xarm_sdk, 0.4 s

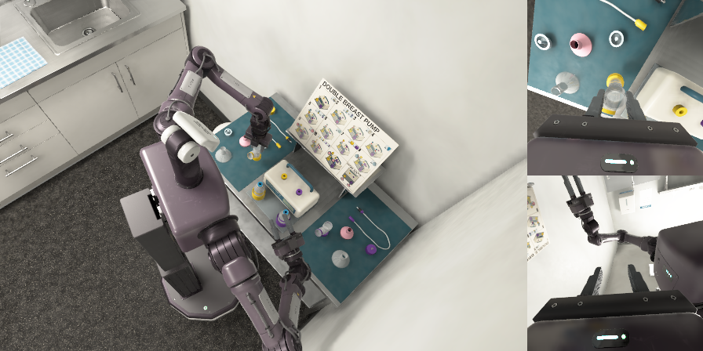R 308 -135 311, 2 93 36, -99 -3 14, 46. L 427 254 152, 0 0 -100, 58 -82 0, 38. Base. Camera -14 -451 1553, 26 36 -90, 89 -45 7
right.set_servo_cartesian([308.1, -135.5, 311.0, 20.7, 67.5, 111.0])
right.set_gripper_position(358)
left.set_servo_cartesian([426.9, 253.8, 151.7, -180.0, -0.2, 35.3])
left.set_gripper_position(290)
base.move(0.0, 0.0, 0.0)

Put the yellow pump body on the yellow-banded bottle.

right.set_servo_cartesian([350.0, -115.4, 293.6, 73.8, 76.7, 162.8])
right.set_gripper_position(461)
left.set_servo_cartesian([399.4, 182.5, 208.6, -179.7, 0.2, 25.8])
left.set_gripper_position(218)
